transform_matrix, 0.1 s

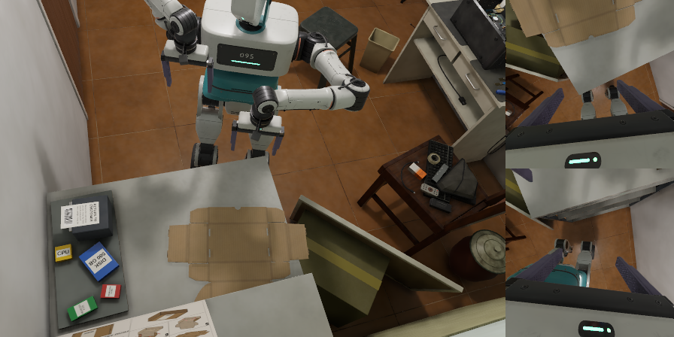R 256 -182 1102, 2 5 -100, -7 -100 -5, 128. L 436 59 1034, 0 0 -100, 0 -100 0, 128. Base. Camera 1146 -33 2144, -49 7 -87, -7 99 12
right matrix: 0.997 -0.067 0.025 0.256 -0.068 -0.997 0.047 -0.182 0.021 -0.048 -0.999 1.102; gripper: 0.128
left matrix: 1.000 0.001 0.000 0.436 0.001 -1.000 0.000 0.059 0.000 0.000 -1.000 1.034; gripper: 0.128
base: 0.000 0.000 0.000

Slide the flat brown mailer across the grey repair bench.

right matrix: 0.984 -0.168 0.064 0.270 -0.175 -0.977 0.125 -0.186 0.041 -0.135 -0.990 1.116
